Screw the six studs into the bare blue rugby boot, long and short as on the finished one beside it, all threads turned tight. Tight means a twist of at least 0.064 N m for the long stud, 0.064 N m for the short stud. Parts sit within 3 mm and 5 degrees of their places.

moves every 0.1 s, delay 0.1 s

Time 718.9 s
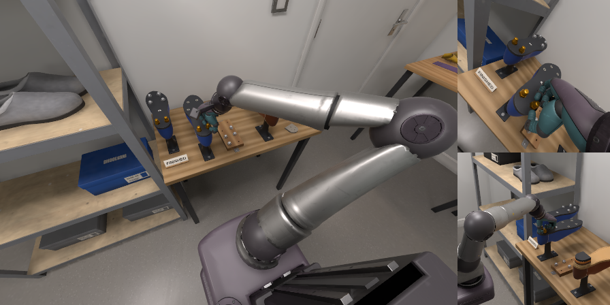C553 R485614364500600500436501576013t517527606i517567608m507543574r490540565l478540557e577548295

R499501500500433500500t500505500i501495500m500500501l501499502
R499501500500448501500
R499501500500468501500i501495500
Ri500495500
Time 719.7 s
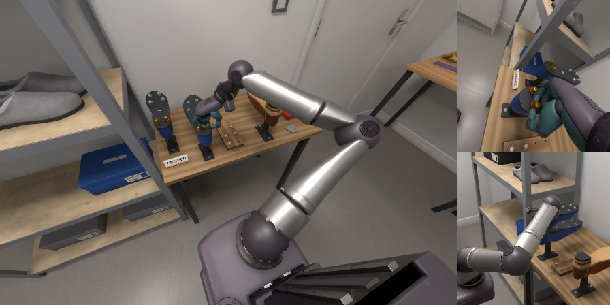C553 R484614364500600500400500505007t517530606i518560608m507543574r490540566l479539559e587579323

Rt501508497m500500497l501500497
R501500499500503500500t500508497i501490496m500500497r500500497
R501500498500521500500m500500497r500500497l501501498
R501500498501541500500m500500497r500500497l500500498e501452454
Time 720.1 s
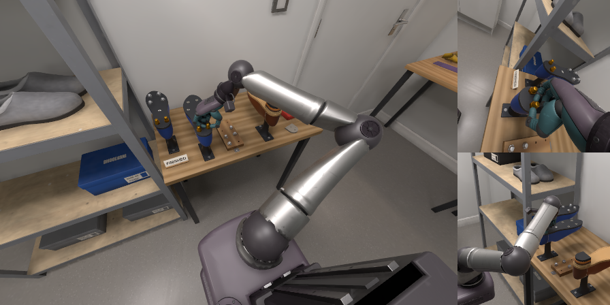C553 R484615364500600500400500506005t518532605i518561607m507543571r490540563l479539557e587579322

R502501498501557500500i502490495m500500497r500500497l500500498
R502501498501564500500m500500497r500500497l500500498
R502501498500565501500
R502501498500564501500m500500497r499501498l500501498e422415422
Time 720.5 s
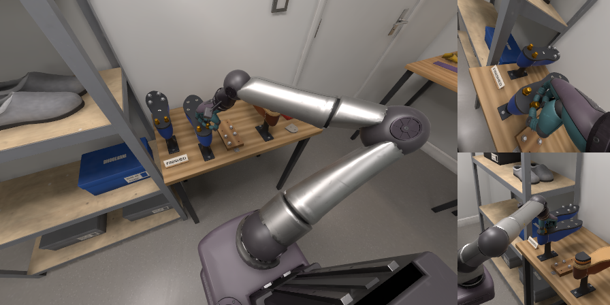C553 R485614364501600500422501562004t518533606i518561608m507543567r491540559l479540554e584559305

R502501497501563501500
R501502497501563500500e402446442
R501502497501561500500m500501498r500501499l500501499
R501502497501558500500
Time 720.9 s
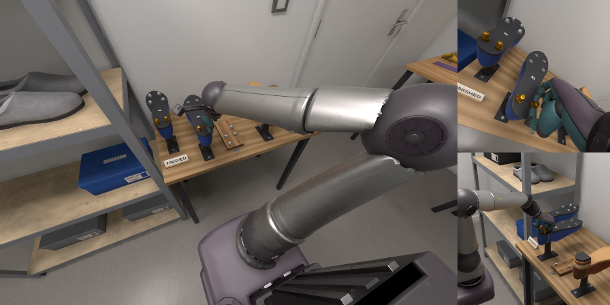C553 R485614364500600499480501598004t518533606i518561608m507543564r490541558l479541552e558535282

R501501497501555500500
R501501497501554500500m500501499r500501499l500500499
R501501497501555500500t500506498e388507471
R501502497500545500500t500503499i501495498
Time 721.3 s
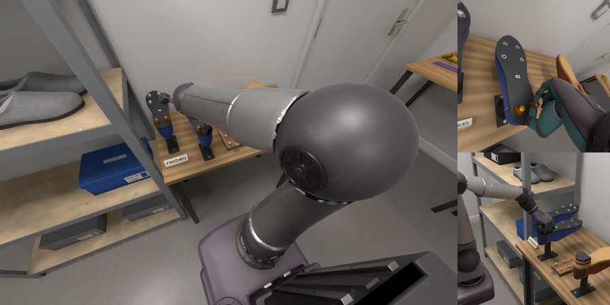C553 R485614364500600500533500594005t518533606i518561608m507544563r490541557l478542551e528528271

R501502498500529500500t499500500i500501500m500499501r500499501l500500501
R501501498500502500500t500497500i500502500l500500501
R501501499500476500500t499495500i499505500
R502500500500457500500t500494501
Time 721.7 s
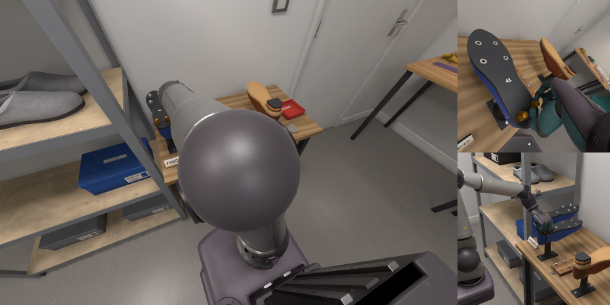C553 R486614363500600500562500578007t518531606i518562608m507544563r490541557l478541552e507531266

R501500501500447500500t500497500e612496534
R500501501500443500500t500499500i500502500m500500504r500500503l501498502
R499500501500440500500m500500506r500500504l500499503
R499499501500437501500m500500506l500500503
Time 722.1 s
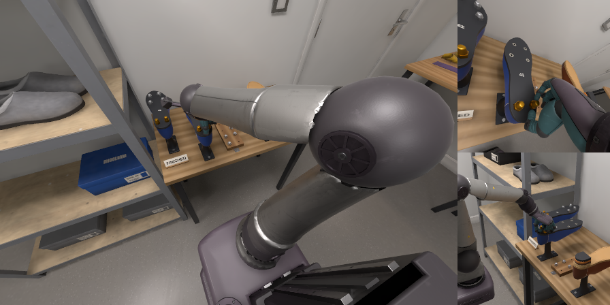C553 R485615364501600499510501600013t518527606i517566608m507544565r490541559l478540553e537529274

R499499501501436501500i500500499m500500505r500500502l500500503
R500500502501436501500m500500504r500500502
R500500502501436501500m500500503r500500502
R500501501500436500500m500500503r500500502l500500502
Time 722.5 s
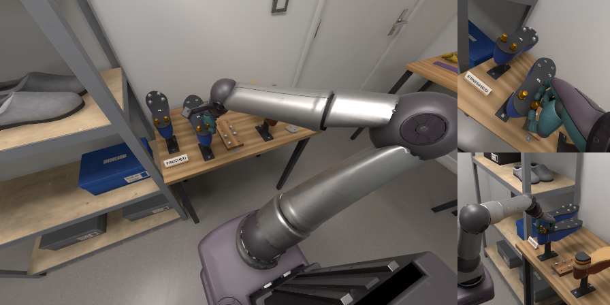C553 R485614364501600500443501582013t518527606i518566607m507544572r490541562l478540556e572543292

R499502501500435500500r500500502
R499502500500437500500t500505500i500496500r500500503l501499503e519585571
R499501500500453501500
Ri501496500
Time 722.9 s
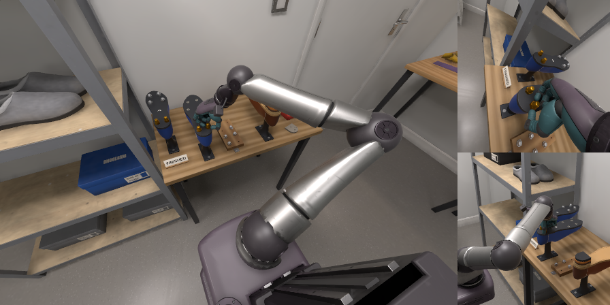C553 R484615364501600500403501526010t518529606i518565607m507544574r490541565l478539559e588571315

Ri501496500
R500499498500496500500i501496500
Rt500498500i500499500
R500500499500503500500t500501499i500497498m500500498r500500498l500500498
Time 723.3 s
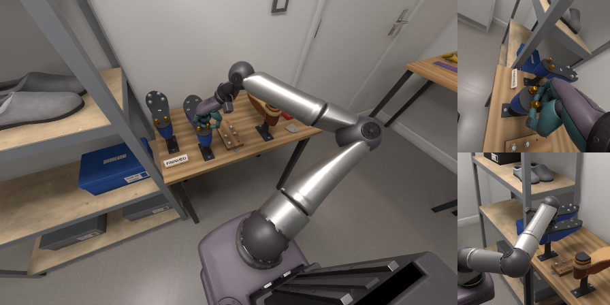C553 R484615364500600500401500511006t518532606i518561608m507544574r490541566l479539560e588580322

R501500499501523500500t501505497i501494496m500500497r500500497
R501500499501545500500t500506497i501493496l501500497e497444451
R502499498501560500500t500506498m500500497r500500497l501501497
R502499498500565500500t500506498i501493497m500500497r500500497
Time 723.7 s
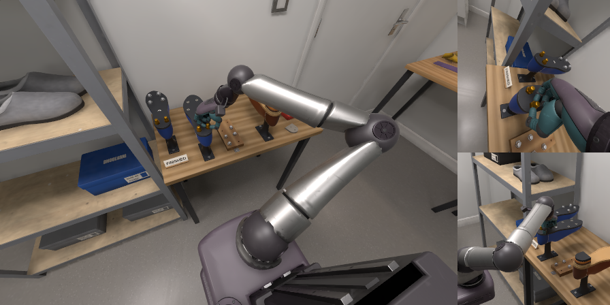C553 R484615364501600500408501538005t518533605i518561607m507544571r490541563l479539557e588573316

R501499498500565501500t501508497i502490496m500500497l500500498
R501500498501564501500m500500497r500500497l500500498e418416425
R501500498501565501500i502489495m500500497l500500498
R501501497501567500500m500500497r500500497l500501498
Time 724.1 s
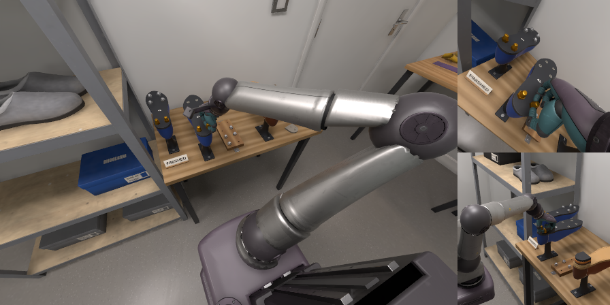C553 R485614364500600499455501589004t518533606i519561608m507544568r490540560l479540554e572544292

R501502497501567500500m500500497l500501498e385462451
R501501497501562500500m500500497r499501498l500501498
R501500497502555500500e386492459
R501500497501548499500t500507497i501492496m500501499r500501499e394503466
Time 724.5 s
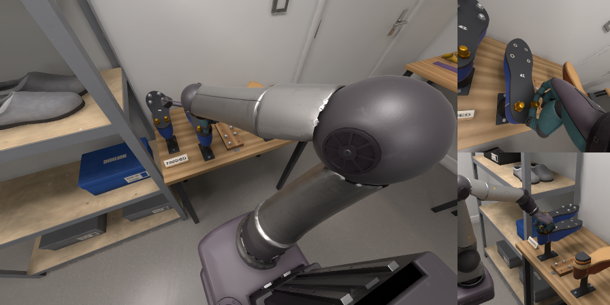C553 R485614364500600499524501597005t518533606i518561608m507544564r490541557l478541552e538529275

R500501498501535499500t500503499i501497499m500500501r501500500
Rt500499500i500501500r501499501l500500501
Rt500496501i500503500r500499501
R501500499t500494502i499505500
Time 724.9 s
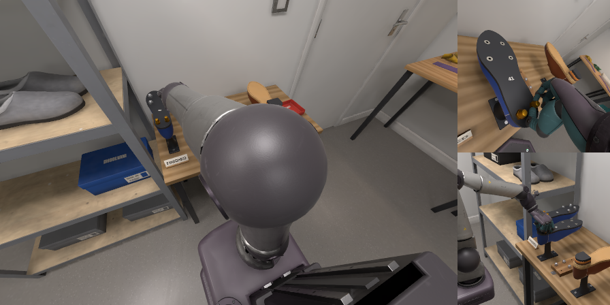C553 R485615363501600500557499582005t518532606i518562608m507544564r491541557l478541552e511530266

Rt499495501
Rt500498499
hold
hold
R502499500500483500500
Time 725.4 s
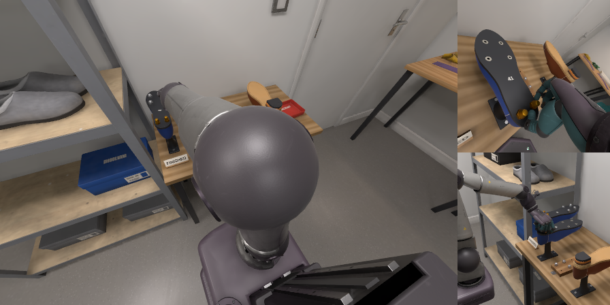C553 R485615363501600500558500581013t518527606i518566608m507544564r490540558l478541552e510530266

R502500501500466500500
R502500501499451501500m500500504r500500502l500500502e607497533
R501501501499441501500t499500500m500500506
R499500501500435501500m500500506r500501505l501498503e621525545
